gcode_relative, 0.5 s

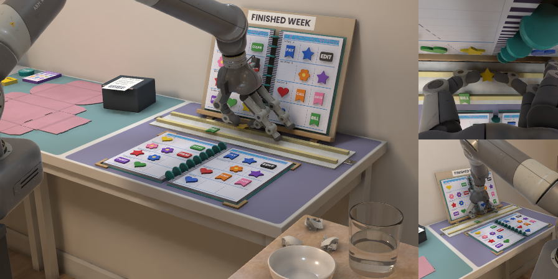R 623 -426 21, 18 -11 -98, -43 -90 2, 26, tips 0 -28 158, 30 118 162, 0 22 160, -30 118 163. Base. Camera -916 -667 589, 91 20 -36, 21 -98 -2

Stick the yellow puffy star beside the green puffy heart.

G91 G1 X-36.8 Y21.0 Z31.8 A-0.7 B0.1 C0.0 S11.4
M100 (index) 0.0 -4.1 2.9
M100 (ring) 0.0 -4.4 4.1
